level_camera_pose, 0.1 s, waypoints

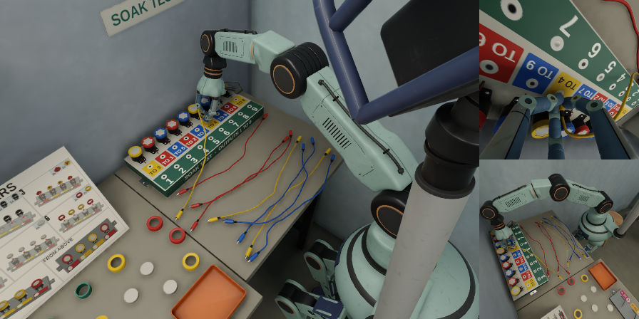R -126 727 819, -17 95 -26, -54 -31 -78, 0, tips 0 0 141, -1 14 141, -9 -5 143. Base. Camera 781, -2 76 65, 100 3 0
R468682455483595474446469422000t500500500i500500500m500500500 B500500500

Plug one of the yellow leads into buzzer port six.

R468684455484595474446469422029t500517488i480474479m532491476
